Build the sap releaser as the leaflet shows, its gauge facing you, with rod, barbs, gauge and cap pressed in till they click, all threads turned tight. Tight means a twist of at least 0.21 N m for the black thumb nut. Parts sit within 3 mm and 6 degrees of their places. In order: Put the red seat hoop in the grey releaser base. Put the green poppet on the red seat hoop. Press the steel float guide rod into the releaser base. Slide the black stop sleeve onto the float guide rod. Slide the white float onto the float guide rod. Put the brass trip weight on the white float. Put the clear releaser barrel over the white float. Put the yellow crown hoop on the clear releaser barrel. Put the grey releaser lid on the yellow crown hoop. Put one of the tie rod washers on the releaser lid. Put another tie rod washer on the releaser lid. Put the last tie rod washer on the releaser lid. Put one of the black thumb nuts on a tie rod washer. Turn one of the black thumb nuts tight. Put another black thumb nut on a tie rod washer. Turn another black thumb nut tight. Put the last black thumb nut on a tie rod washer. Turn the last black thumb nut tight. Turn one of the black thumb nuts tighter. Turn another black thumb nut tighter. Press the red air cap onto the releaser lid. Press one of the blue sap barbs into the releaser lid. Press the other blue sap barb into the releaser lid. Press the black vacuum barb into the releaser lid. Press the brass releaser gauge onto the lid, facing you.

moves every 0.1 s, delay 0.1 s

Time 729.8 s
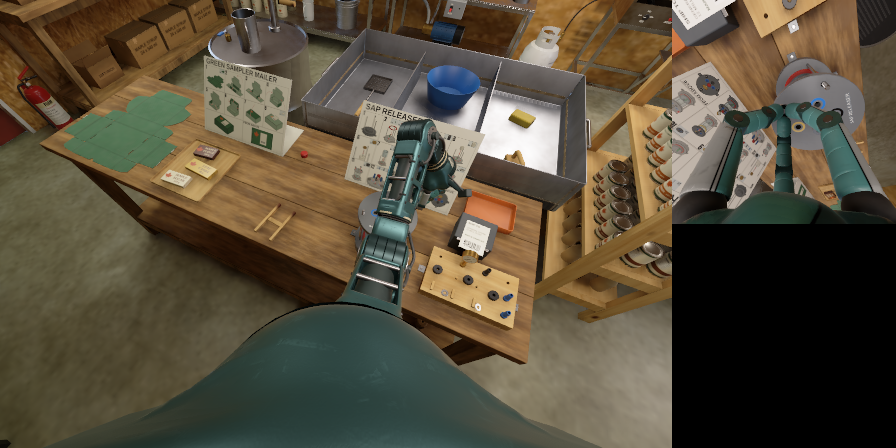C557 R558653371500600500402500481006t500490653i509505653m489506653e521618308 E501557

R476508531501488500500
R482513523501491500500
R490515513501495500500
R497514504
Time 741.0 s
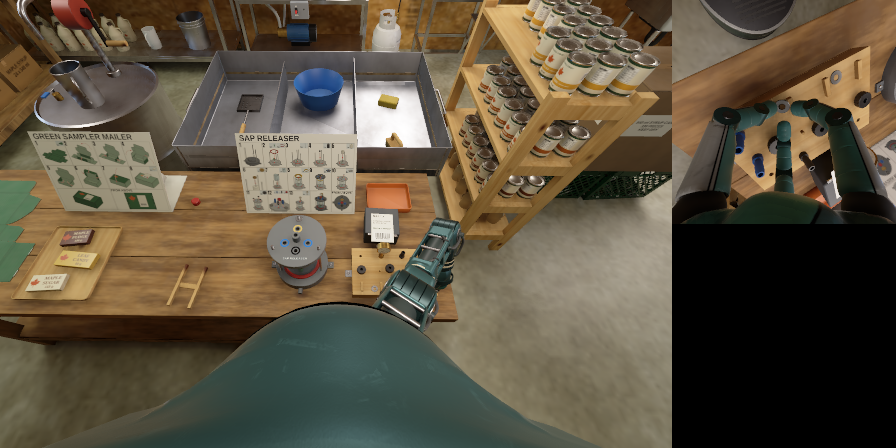C557 R557709327463593499443478579020t500482653i516509653m484509652e532628292 E501557

R496508500
R498504500
hold
R499502500500499500500
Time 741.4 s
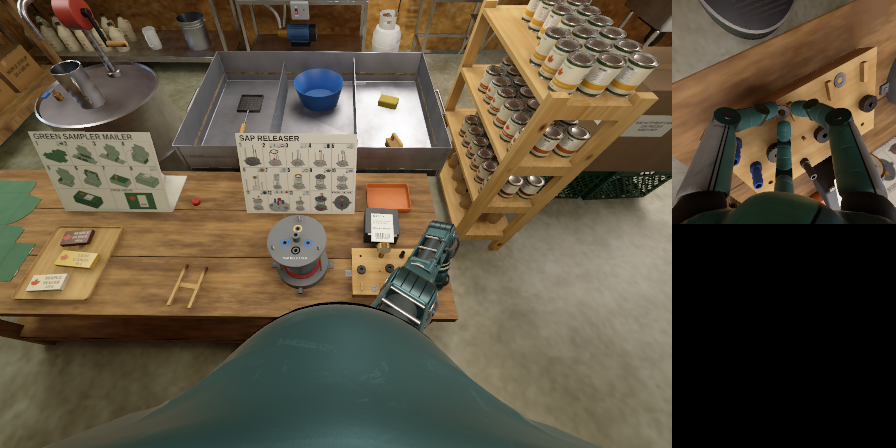C557 R556712328463593500443478579019t500483652i516509653m484509652e533627294 E501557

Rt500502501i497498500m502499500
R499502501500500500500t500504501i495497500m504498500
hold
Rt500504500i495497499m504498500
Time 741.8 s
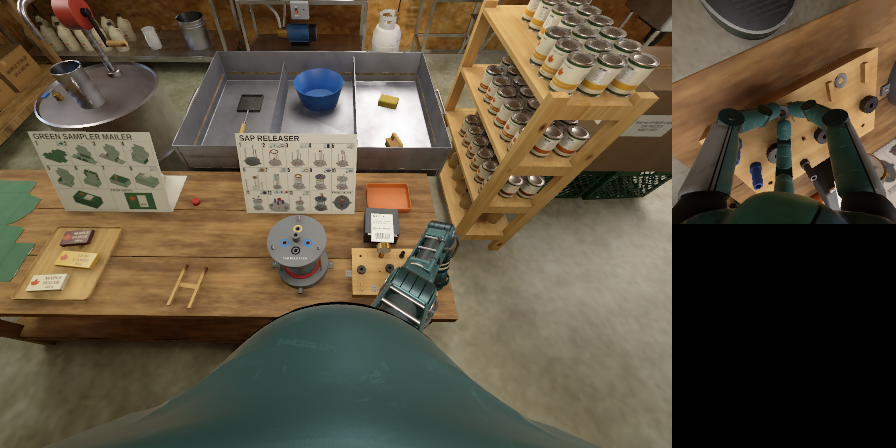C557 R556712328463593499443478579012t500487652i513507653m486508652e532627293 E501557

Rt500504500i495497500m499500500
Rt500505500i499499500m499500500
Rt500505497i492496495m508496496
hold
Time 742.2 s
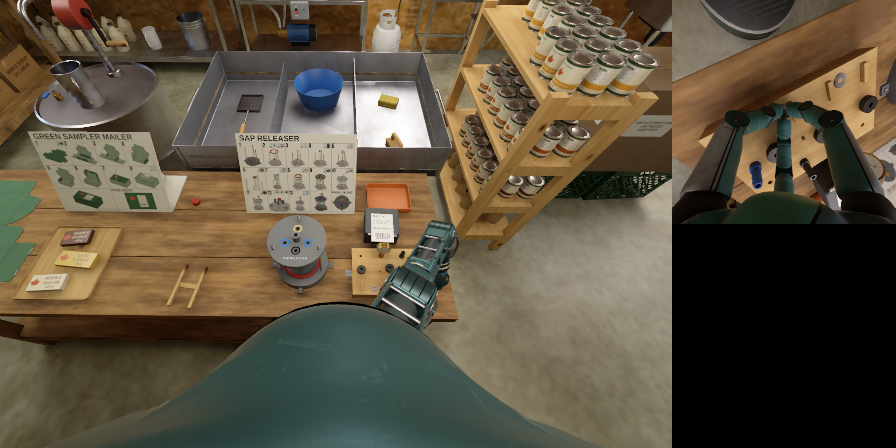C557 R556712328463593499443478579009t500490653i511506653m487508652e533627294 E501557

hold
Rt500505497i493496496m508495496
Rt500506497i491495495m509495495
Rt500507497i490494495m510494495
Rt500508496i489494494m511494494
R499500500i488493493m512493493
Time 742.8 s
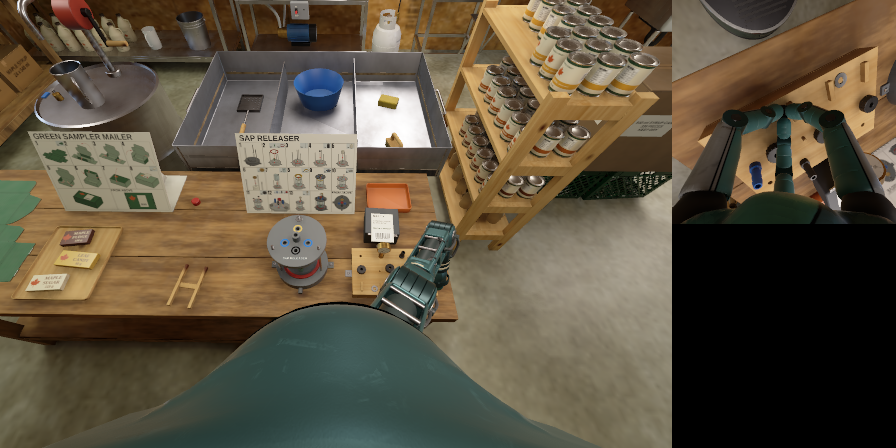C557 R556712328463593499443478579006t500490652i510506652m489507652e533627293 E501557

R500492500t500509495i487493492m513492492
R499482501500499500500t500510495i486492492m514492492
R493478505502495499500
R485478510503491498500t500511493i485491490m516491490
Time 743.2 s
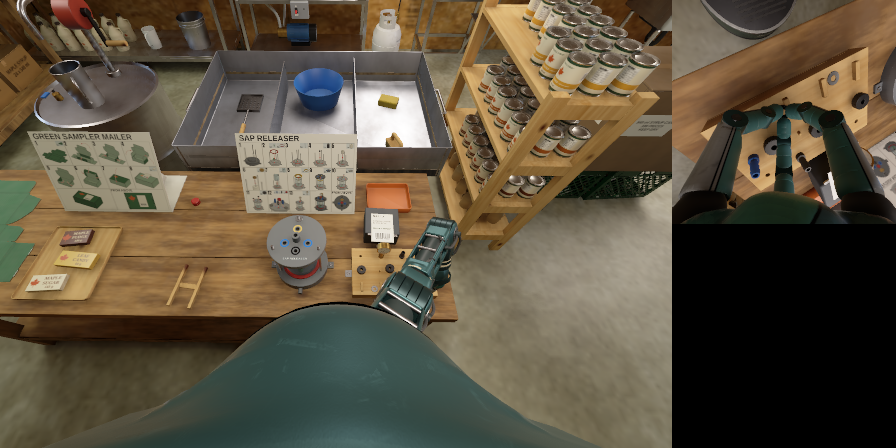C557 R555707328463593499441478578006t500490652i509505652m489507652e531629291 E501557

R475478517505485497500t500513493i483490489m517490489
R467476523507479497500t500513492i482490487m518489488
R461474525508475497500t500514492i481489487m519489487
R457473525509474496500m520489487
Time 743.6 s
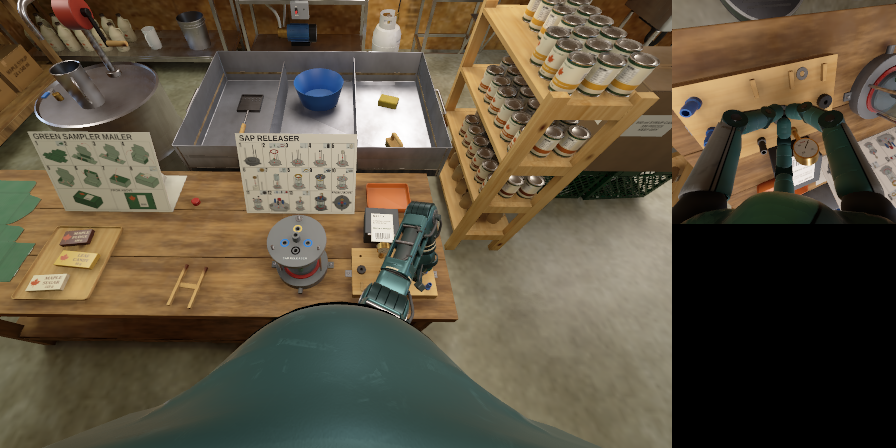C557 R544697336468595499423475558006t500490652i509505652m489507652e521634288 E501557

R454472523509473496500
R453471520508473496500
R451471518507473496500
R450472516507472495500
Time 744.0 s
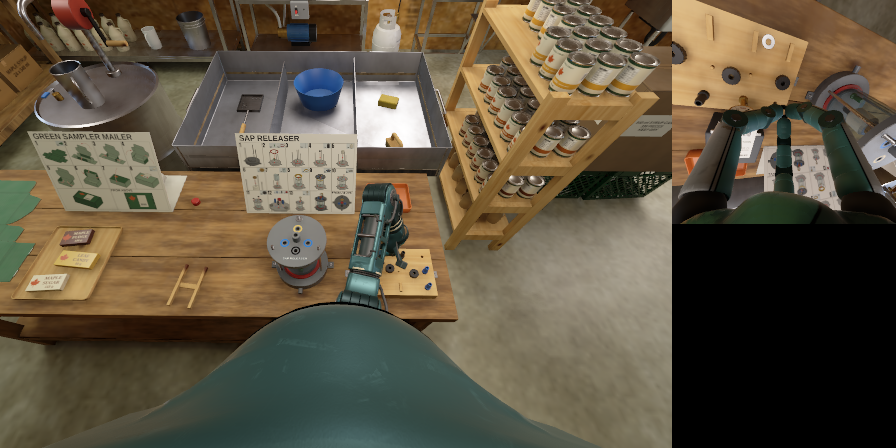C557 R525685346476597499405476520006t500490652i509505652m489507652e510638287 E501557

R449473513506472495500
R449474510505473496500
R448476507505472496500
R448479505505472496500
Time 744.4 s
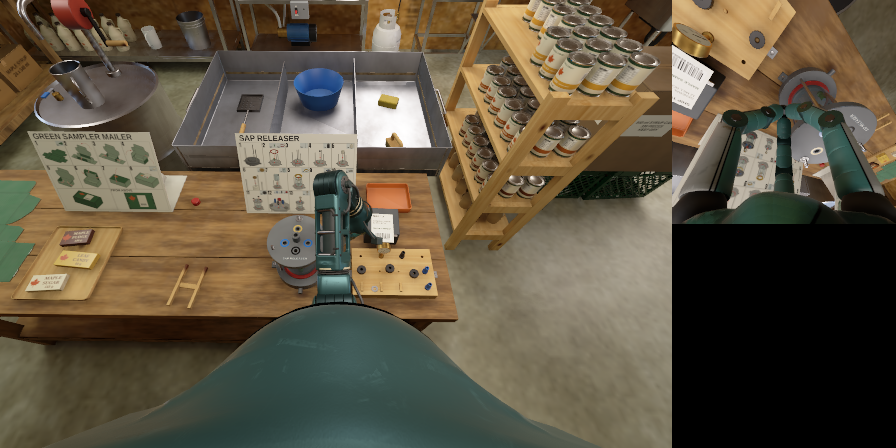C557 R503673351484599499404484477006t500490652i509505652m489507652e499638286 E501557

R447481502504472496500
R447482499503472496500
R446484496503472496500
R447487494502473496500
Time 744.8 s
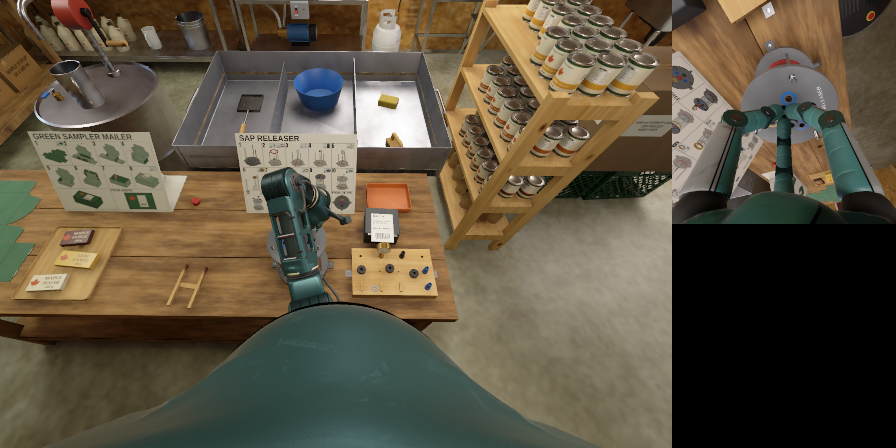C557 R480665351491600499421493439006t500490652i509505652m489507652e489638286 E501557

R451493491502475496500
R456501490501477497500
R465509490500481497500
R474513492500486498500t500510495i487492492m514492492
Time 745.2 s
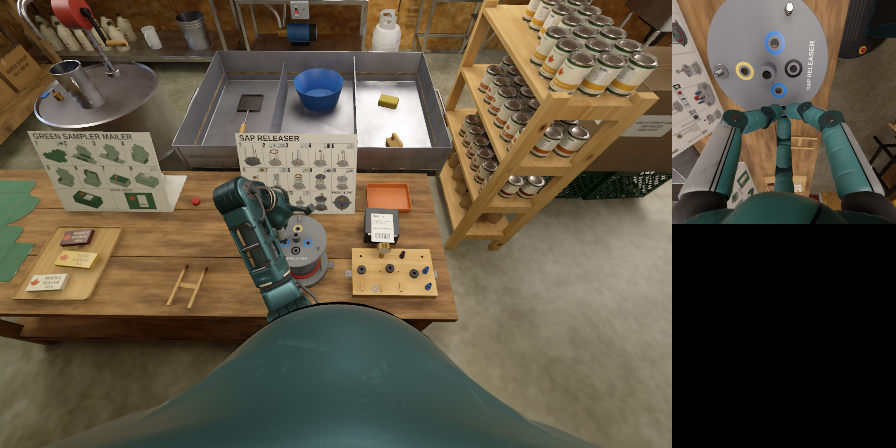C557 R460663348498600500448499414006t500490652i509505652m489507652e481637283 E501557

R485515495500492499500
R494514498500496500500
R499509500
hold
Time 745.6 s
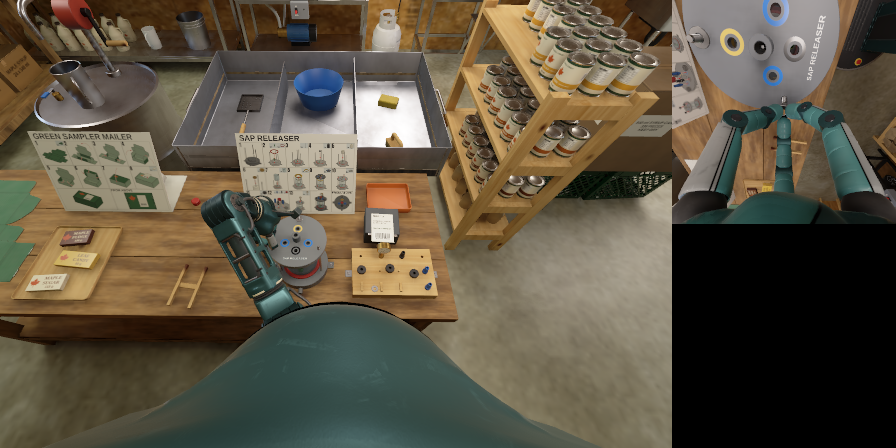C557 R454669346500600499458500409006t500490652i509505652m489507652e479638280 E501557

hold
hold
R501501500
R502501500
R503501500501500500500
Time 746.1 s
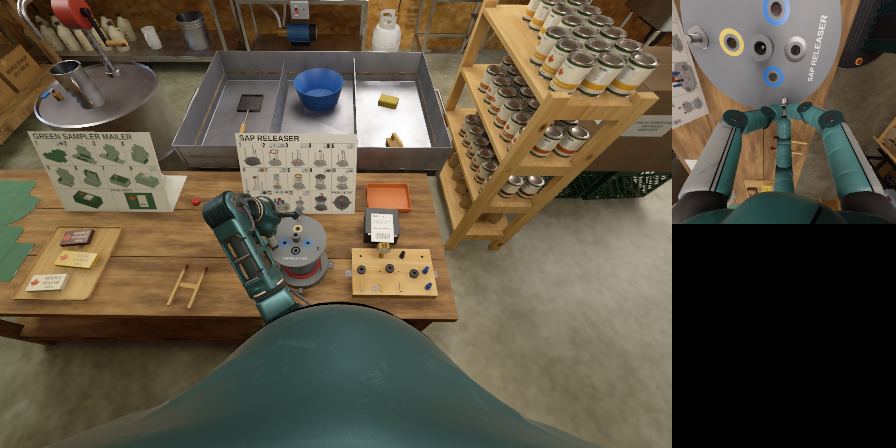C557 R454669346500600500458500409006t500490652i509505652m489507652e479639280 E501557

R503501500
hold
R500501500
R500502500
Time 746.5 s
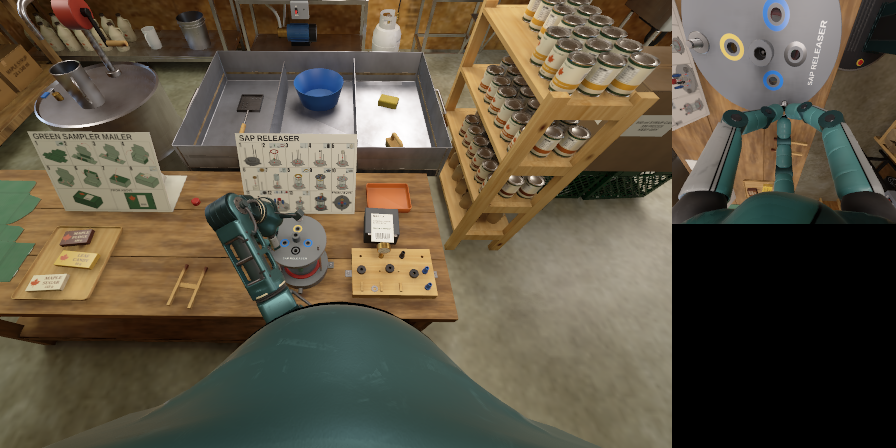C557 R455670346500600500458500409006t500490652i509505652m489507652e480639279 E501557

R500504500
R500504500
R500504499
R500504499
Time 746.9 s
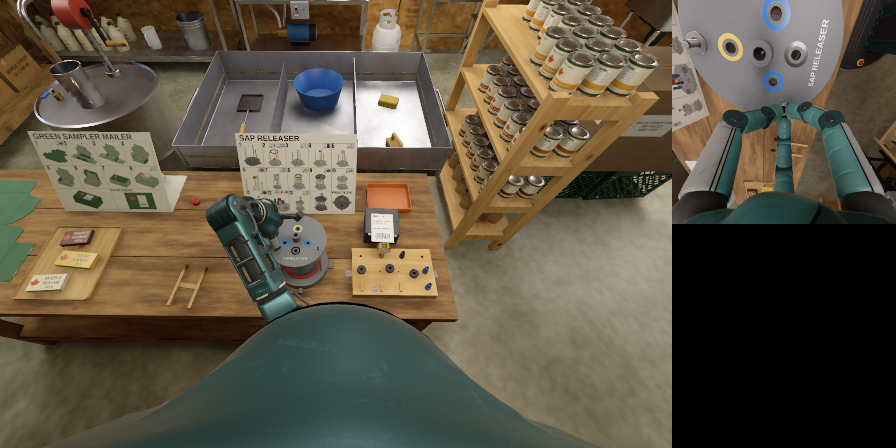C557 R455671346500600501458500409006t500490652i509505652m489507652e480639278 E501557

R500504500
R500504500t500511494i486492491m515491491
Rt500512493i484491489m517490489
Rt500514492i482490487m519489487
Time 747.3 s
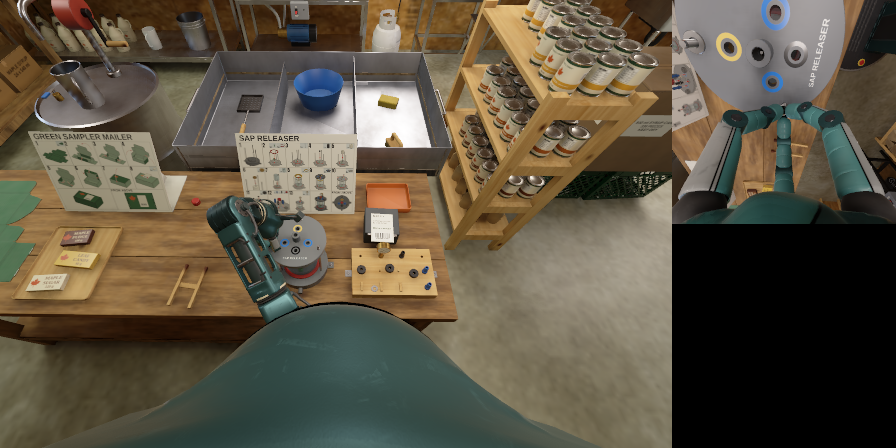C557 R455672346500600501458501409006t500490652i509505652m489507652e480640279 E501557

Ri481489487m520489487
hold
R501503500
R502503500
R502503501
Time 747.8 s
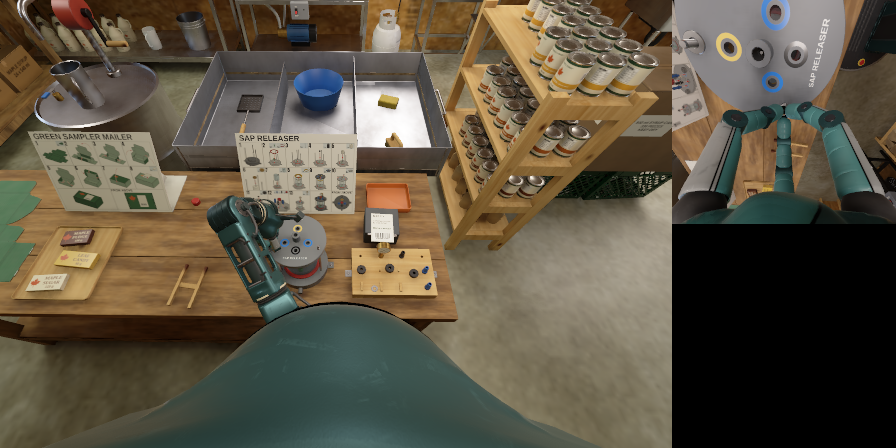C557 R455672346499600501458501409006t500490652i509505652m489507652e480640278 E501557

R501503502
R500503502
hold
R499503501
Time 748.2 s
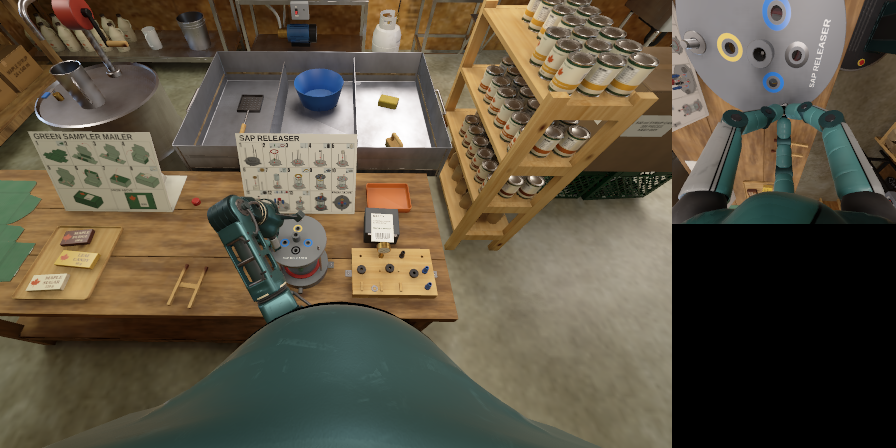C557 R455672347500600501458500409006t500490652i509505652m489507652e480639279 E501557

R498503500
R498503499
R499503498
R500503497
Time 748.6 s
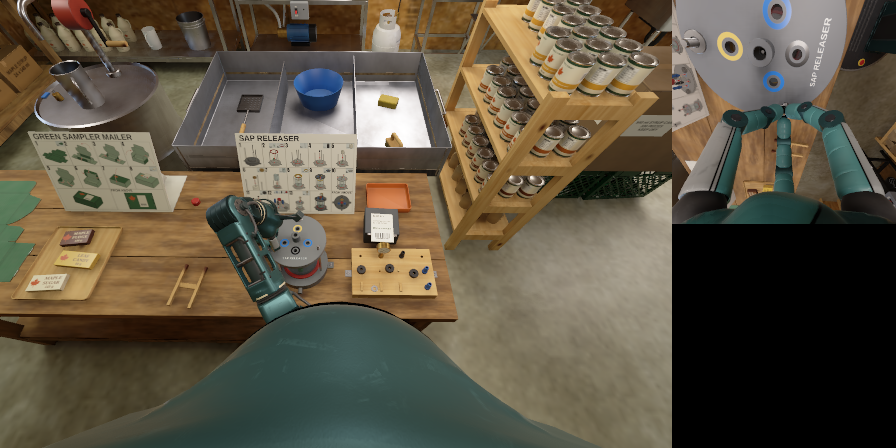C557 R454672346500600501458501409006t500490652i509505652m489507652e480639279 E501557

R501503497
hold
R503503498
R503503499
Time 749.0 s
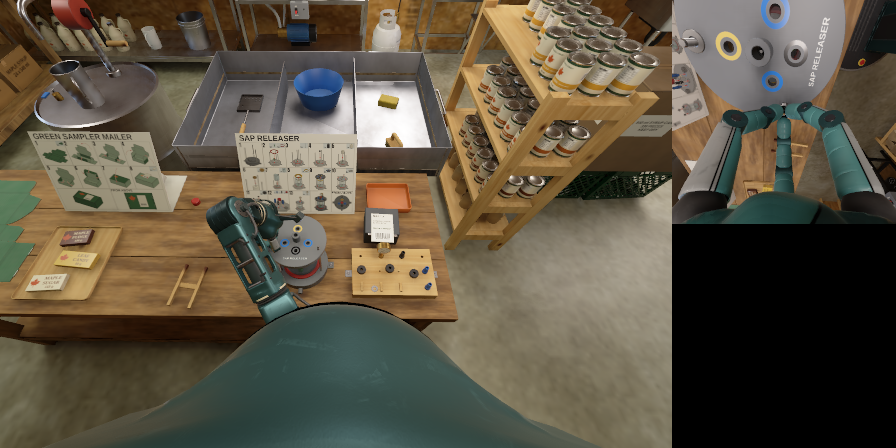C557 R455672346500600501458501409006t500490652i509505652m489507652e480640278 E501557

R503503501
R501503501
R500503501
hold
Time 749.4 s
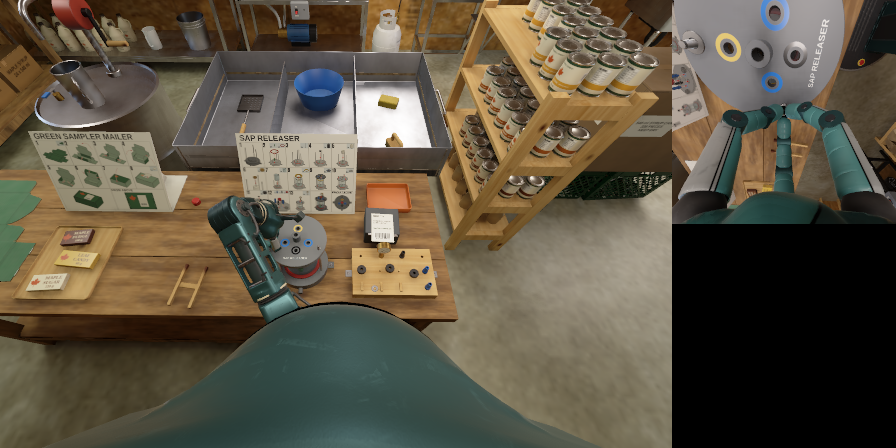C557 R455672346500600501458501409006t500490652i509505652m489507652e481640278 E501557

hold
R502503500
R503503500
R503503502
hold
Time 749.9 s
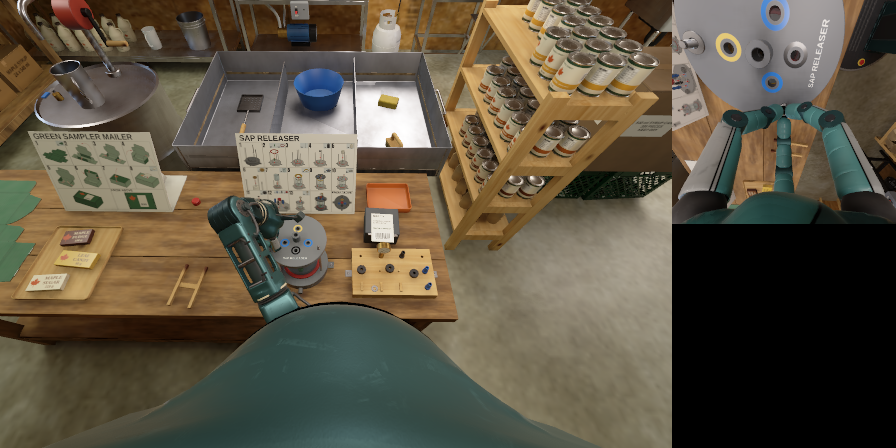C557 R455672346499600501458501409006t500490652i509505652m489507652e481640278 E501557

R502503503
R500503503
R498503502
R497503501
